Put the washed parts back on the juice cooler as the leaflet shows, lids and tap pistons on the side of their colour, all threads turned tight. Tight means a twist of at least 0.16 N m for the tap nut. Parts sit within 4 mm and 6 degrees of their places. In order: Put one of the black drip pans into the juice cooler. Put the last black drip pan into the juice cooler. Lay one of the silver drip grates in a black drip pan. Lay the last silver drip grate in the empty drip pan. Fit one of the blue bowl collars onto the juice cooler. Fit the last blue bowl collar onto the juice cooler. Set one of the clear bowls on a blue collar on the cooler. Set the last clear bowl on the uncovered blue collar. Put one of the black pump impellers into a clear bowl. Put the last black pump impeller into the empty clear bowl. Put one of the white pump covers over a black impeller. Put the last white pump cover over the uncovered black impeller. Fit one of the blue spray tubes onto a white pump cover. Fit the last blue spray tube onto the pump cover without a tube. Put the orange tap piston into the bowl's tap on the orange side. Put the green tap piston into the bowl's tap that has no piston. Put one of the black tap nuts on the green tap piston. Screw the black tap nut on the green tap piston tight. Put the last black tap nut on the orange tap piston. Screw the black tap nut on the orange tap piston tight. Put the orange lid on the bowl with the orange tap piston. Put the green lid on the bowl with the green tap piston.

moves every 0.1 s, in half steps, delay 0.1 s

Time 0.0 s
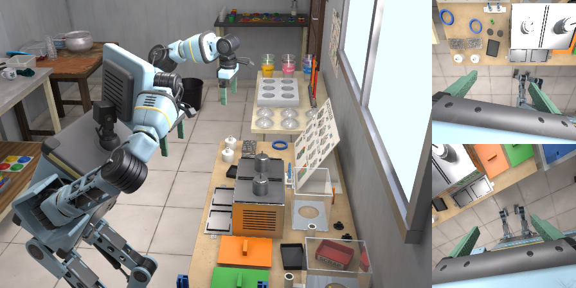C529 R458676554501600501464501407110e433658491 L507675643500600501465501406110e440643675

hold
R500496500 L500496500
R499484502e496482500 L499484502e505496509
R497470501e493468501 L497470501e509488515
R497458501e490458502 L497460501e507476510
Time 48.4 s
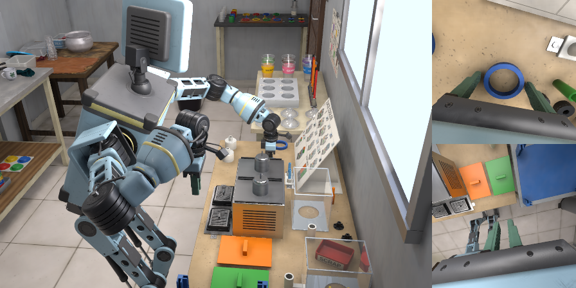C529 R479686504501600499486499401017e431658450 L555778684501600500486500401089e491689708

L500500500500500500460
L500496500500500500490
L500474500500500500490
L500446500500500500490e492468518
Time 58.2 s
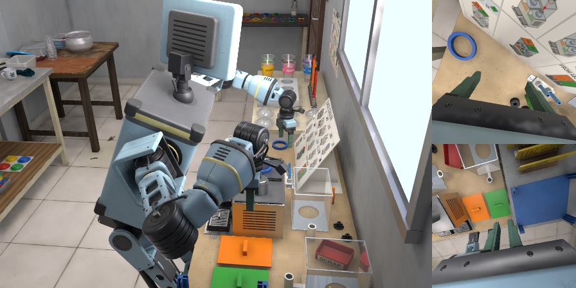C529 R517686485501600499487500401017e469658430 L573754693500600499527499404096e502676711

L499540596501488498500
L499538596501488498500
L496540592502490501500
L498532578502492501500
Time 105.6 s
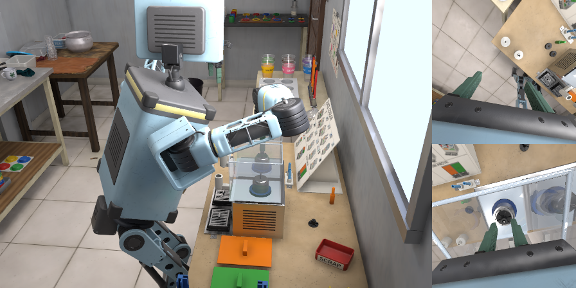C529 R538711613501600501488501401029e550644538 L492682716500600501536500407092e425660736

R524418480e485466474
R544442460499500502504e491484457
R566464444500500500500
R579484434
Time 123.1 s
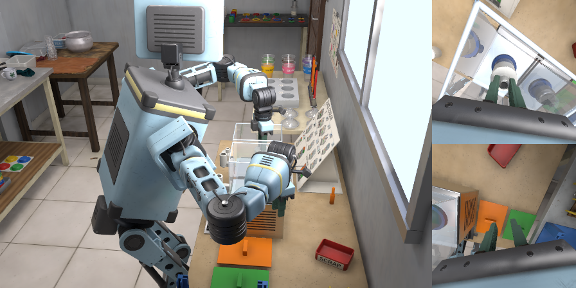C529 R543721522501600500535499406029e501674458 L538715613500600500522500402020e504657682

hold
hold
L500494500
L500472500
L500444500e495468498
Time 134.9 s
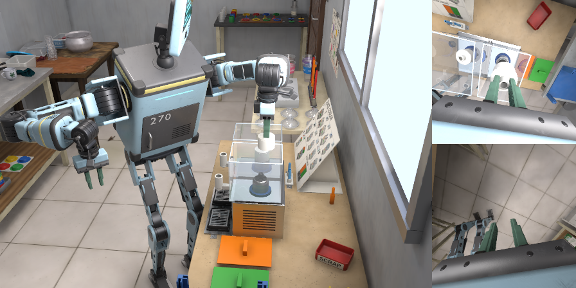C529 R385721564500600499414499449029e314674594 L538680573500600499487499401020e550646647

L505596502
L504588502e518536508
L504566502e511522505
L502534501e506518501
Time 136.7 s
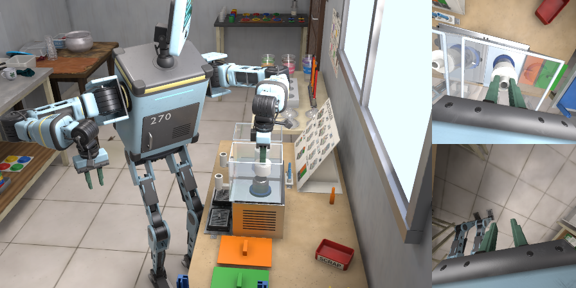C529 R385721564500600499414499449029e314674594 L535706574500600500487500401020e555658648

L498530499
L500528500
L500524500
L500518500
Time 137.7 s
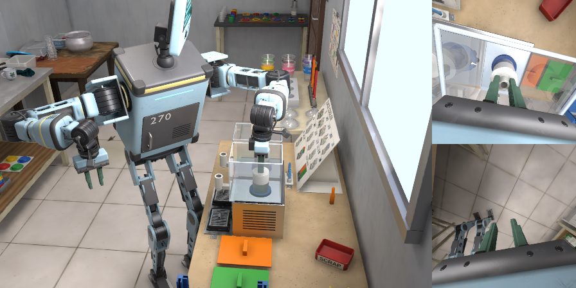C529 R385721564500600499414499449029e314674594 L534715574500600500487500401020e556662648

hold
hold
hold
L500486500
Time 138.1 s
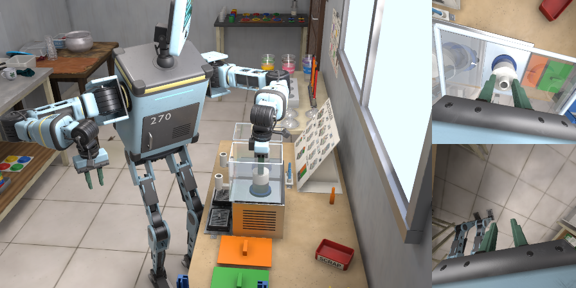C529 R385721565500600499414499449029e314674594 L534715574500600500487500401035e556662648

L500462500
L502436501
L504420502
L520422509500500500495
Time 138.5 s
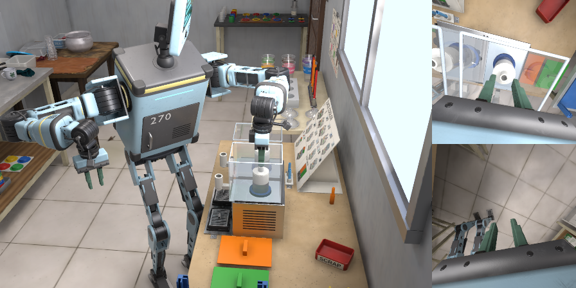C529 R385721564500600499414499449029e314674594 L534705574500600499487499401035e555659648

L548436519e510462522
L573456532e524476535
L586478542e534494546
L587496551e540506553
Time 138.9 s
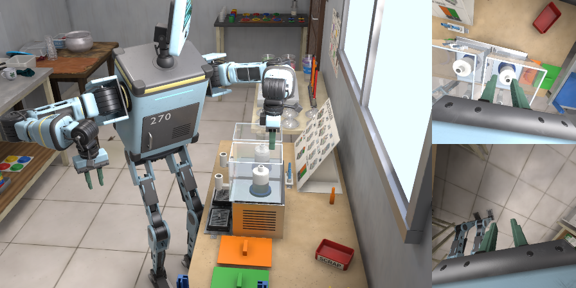C529 R385721565500600499414499449029e314674594 L546692580500600500487499401030e557652653

L583500559e541504562
L577508567
L568510574
L557524578
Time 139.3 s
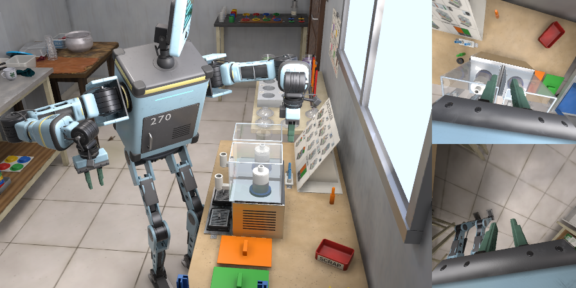C529 R385721564500600499414499449029e314675594 L563693594500600499487499401030e566654667

L544542579501498498500
L533554578
L524558579e522526584
L517560580e516520583
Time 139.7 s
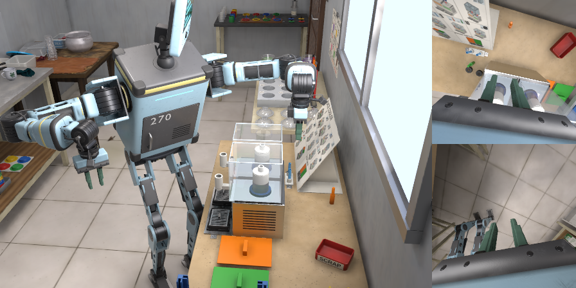C529 R385721564500600499414499449029e314675594 L573703611501600499488499401030e574659685

L511560584
L505560583
L499562582
L494560578
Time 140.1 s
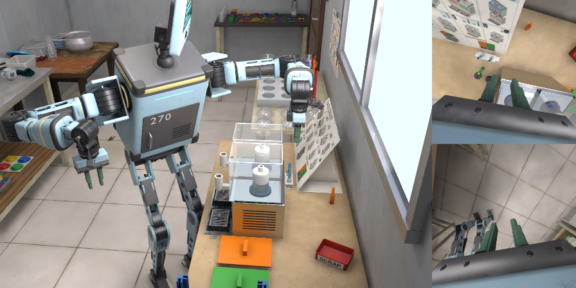C529 R385721565500600499414499449029e314674594 L574716629501600499488499401030e576665704

L490562572
L493570551
L496582524
L499594508
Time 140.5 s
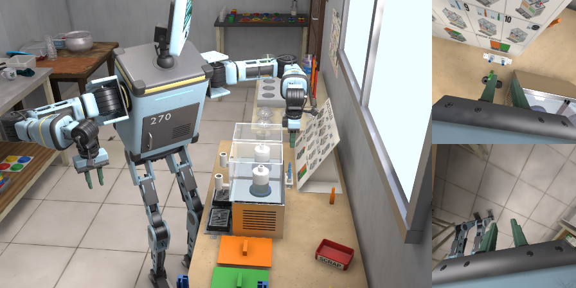C529 R385721565500600499414499449029e314674594 L572731643501600499488499401030e575671719

L500600500
L500592500e503516479
L500574500
L500546500
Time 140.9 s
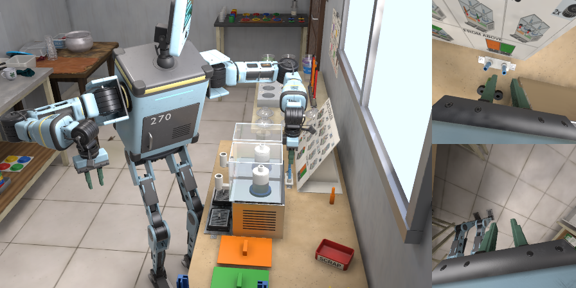C529 R385721564500600499414499449029e314674594 L572752643500600500488500401030e575675717

L500520500
hold
hold
L500518500500502500500
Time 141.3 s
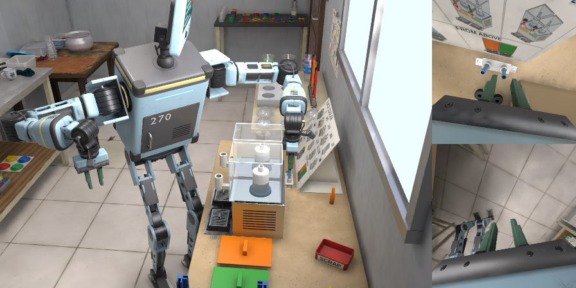C529 R385721565500600499414499449029e314674594 L572756643500600500488500401030e575677716

L498536499
L498546499
L500546500
L499536502
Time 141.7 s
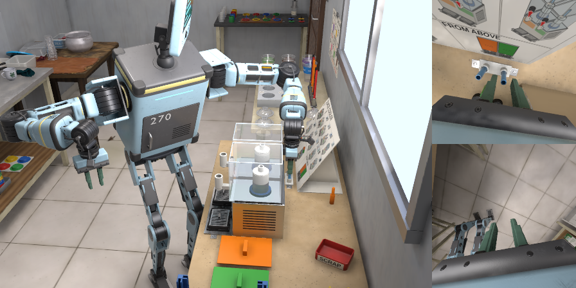C529 R385721564500600499414499449029e314674594 L572764643500600500487500401030e575679714

L500522500
L501512498
L500508500
hold
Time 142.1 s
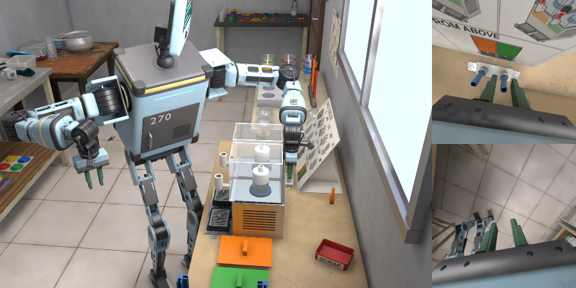C529 R385721564500600499414499449029e314674594 L572769643500600500487500401030e575681712

hold
L500500500500500500470
hold
hold
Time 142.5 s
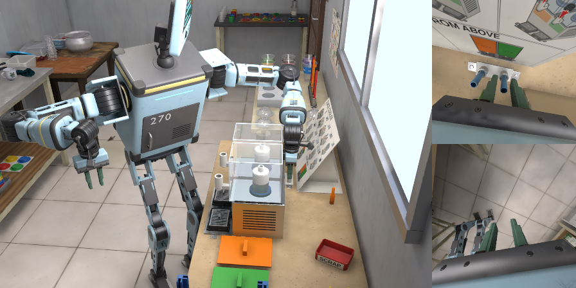C529 R385721564500600499414499449029e314674594 L572769643500600500487500401013e575681712

hold
L500496500
L500474500
L500446500
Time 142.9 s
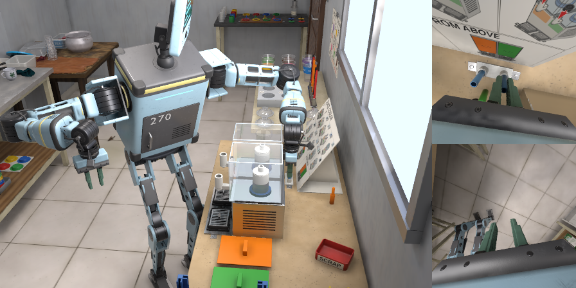C529 R385721564500600499414499449029e314674594 L572768643500600500487500401011e575681712

L500420500
L500406500
L500398500e498470519
L500398500e499466513
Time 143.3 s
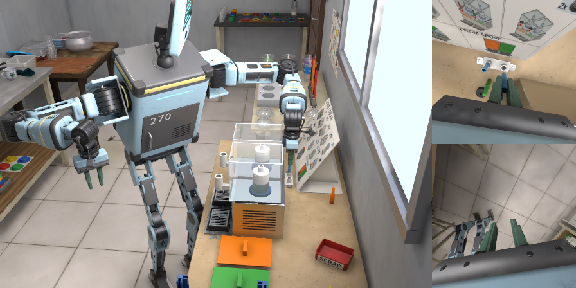C529 R385721565500600499414499449029e314674594 L572750643501600499487499401011e575677717

L501400498
L500404496
L497408481
L495410467
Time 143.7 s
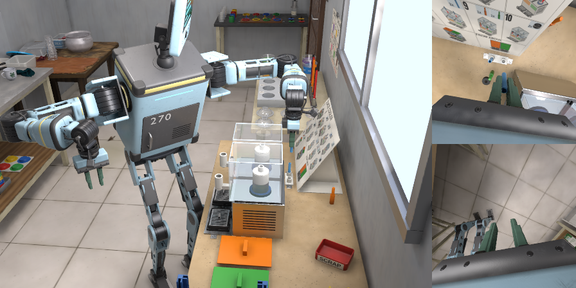C529 R385721565500600499414499449029e314675594 L572728642500600499487499401011e575670720

L494410460
L493408457
L490408458e502464451
L490408458e498460449
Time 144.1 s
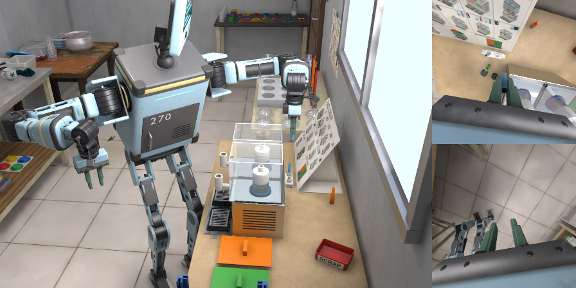C529 R385721564500600499414499449029e314675594 L571707634500600500487500401011e576665711

L490410458e497460446
L488418453e493464442
L480440436e490468430
L470458419e484468418
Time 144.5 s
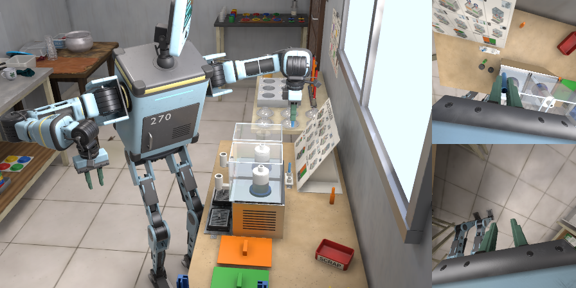C529 R385721565500600499414499449029e314675594 L568688623500600500487500401011e575657699

L463478411
L458494407
L453500409
L447500413
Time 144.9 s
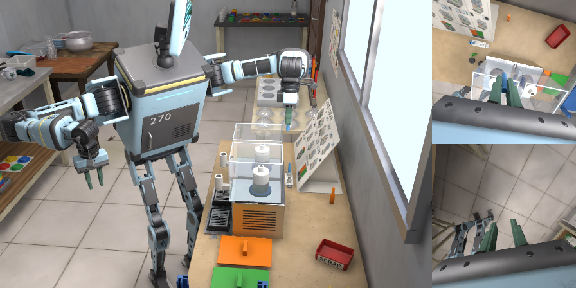C529 R385721564500600499414499449029e314674594 L560684604500600500487500401011e571651679

L441500415e459488419
L438502418e454488421
L435508423e452492426
L434520431
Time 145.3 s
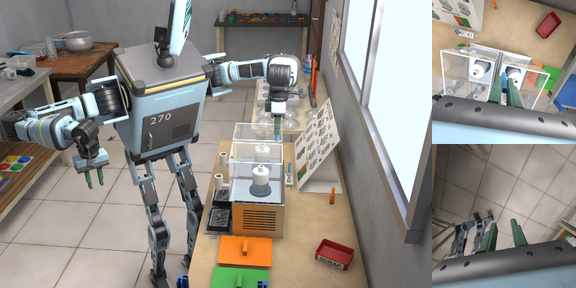C529 R385721564500600499414499449029e314674594 L547684585500600500487500401011e561649660

L444536444
L460554463
L480562480
L493556495
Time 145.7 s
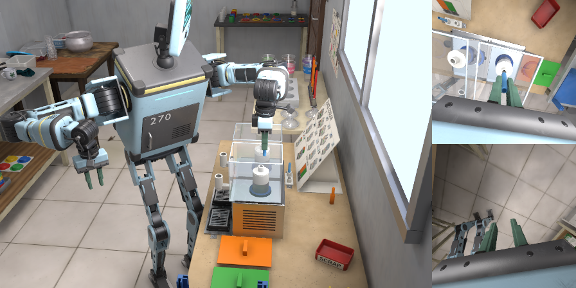C529 R385721564500600499414499449029e314674594 L536694574501600500487500401011e553652648

L500532500
L502510501
hold
hold
L490510502
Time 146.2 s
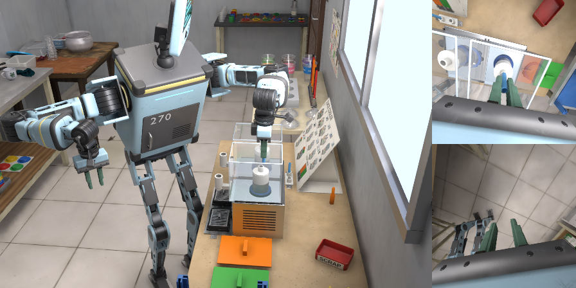C529 R385721565500600499414499449029e314674594 L536700574501600500487500401011e554656648

L483518503499500502500
L488522503e504506502
L497520501e503500503
L500522500e502504501
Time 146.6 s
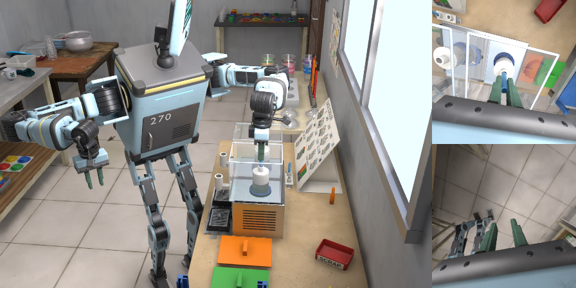C529 R385721564500600499414499449029e314674594 L533703574500600499487499401011e555657648

L500522500e503512499
L500516500
L500510500
hold
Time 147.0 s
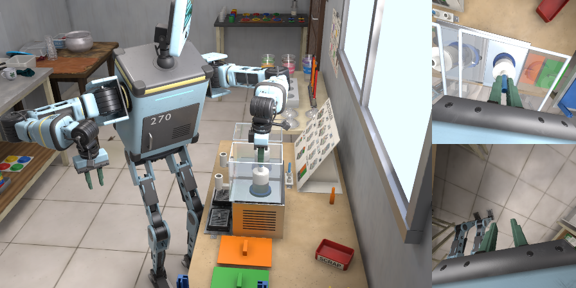C529 R385721565500600499414499449029e314675594 L533708574500600499487499401011e555659648

hold
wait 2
L500502500500500500515
hold
hold
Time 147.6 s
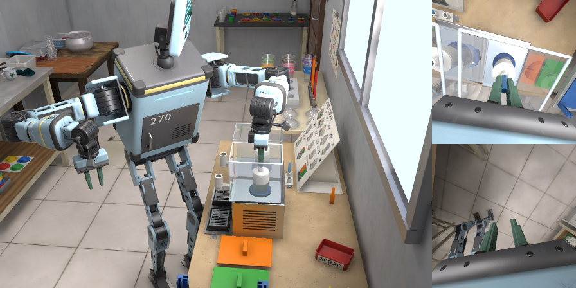C529 R385721565500600499414499449029e314675594 L533708574500600499487499401011e555659648

hold
L502484501
L502458501
L505436502
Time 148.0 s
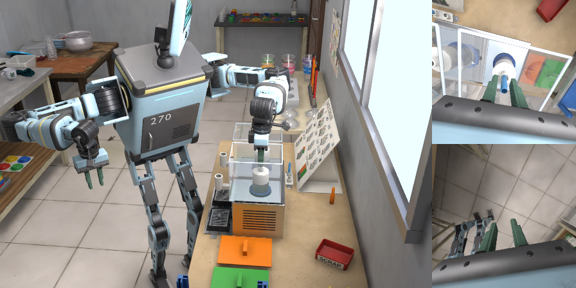C529 R385721564500600499414499449029e314675594 L533707574500600499487499401026e555658648

L516428509
L539436521500500500504
L567452536e526478540
L581476549e537490554
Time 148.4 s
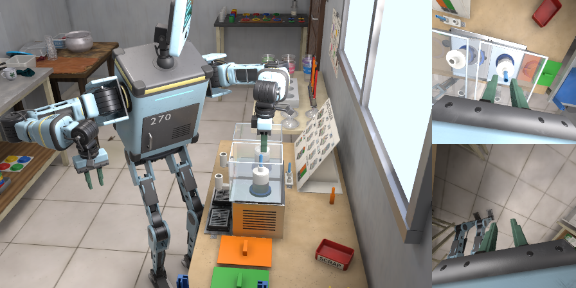C529 R385721564500600499414499449029e314675594 L538692577500600499487499401030e556652651

L583498559e544504563
L580512566e545512566
L576518571e543514571
L569518576e540514579
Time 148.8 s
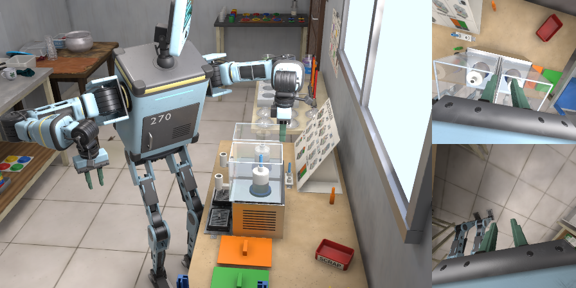C529 R385721564500600499414499449029e314675594 L556691589500600499487499401030e565652664

L562520582e535514583
L552532584
L542546582
L533558583
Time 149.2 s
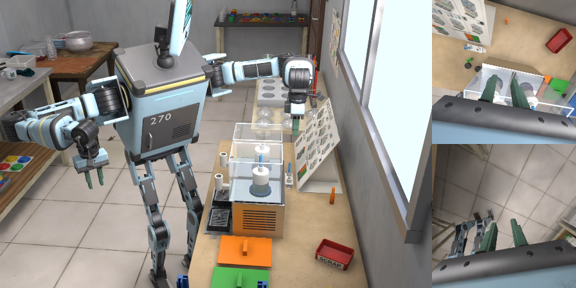C529 R385721565500600499414499449029e314675594 L569696607500600499487499401030e573656683

L525558583
L519558585
L512558586
L506560586
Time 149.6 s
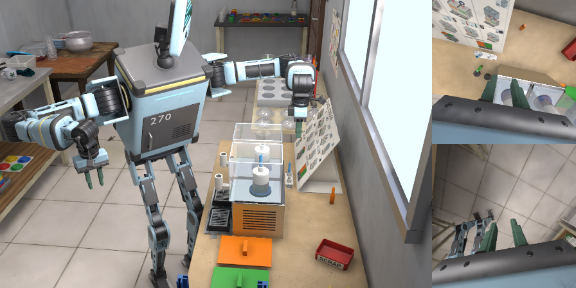C529 R385721564500600499414499449029e314675594 L575709626500600499487499401030e576664703

L501560586
L497558586
L493558584
L492566567
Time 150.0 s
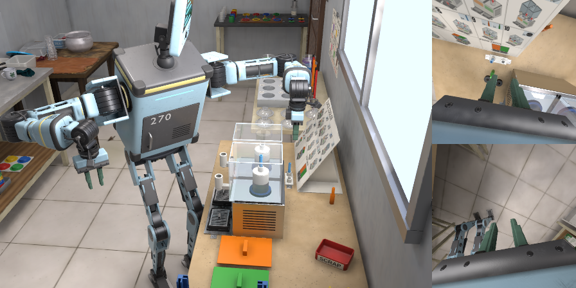C529 R385721564500600499414499449029e314675594 L575722645500600499487499401030e574670722

L496576540
L496588518
L499598506
L499594502
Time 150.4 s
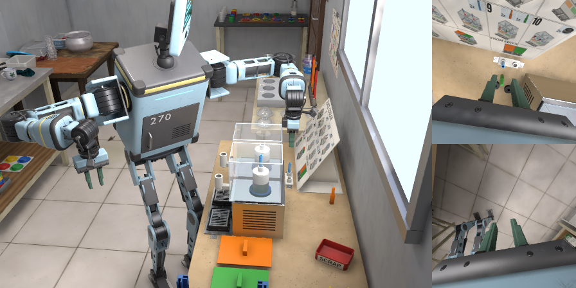C529 R385721565500600499414499449029e314675594 L574739655500600499487499401030e571673732

L500576500e506508481
L500548500501500498500
L500520500
hold
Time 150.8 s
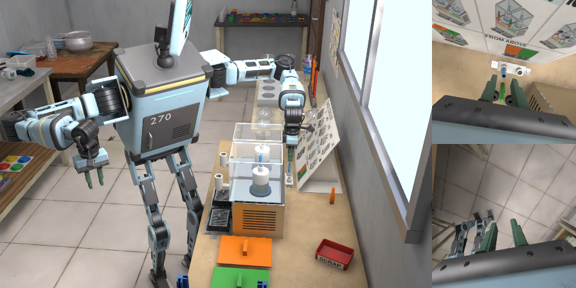C529 R385721565500600499414499449029e314674594 L574755655500600500487500401030e572675728

hold
L503516499
L503536499
L502546501
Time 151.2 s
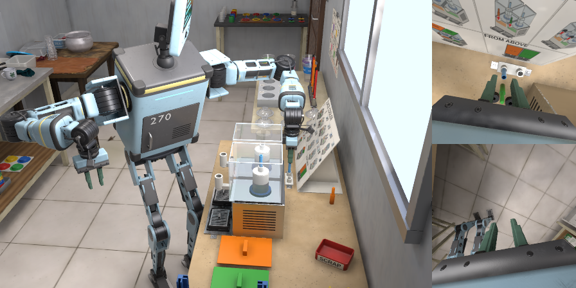C529 R385721565500600499414499449029e314674594 L574757655500600500487500401030e573676727

L502546501
L500536500
L498522499
L500512500
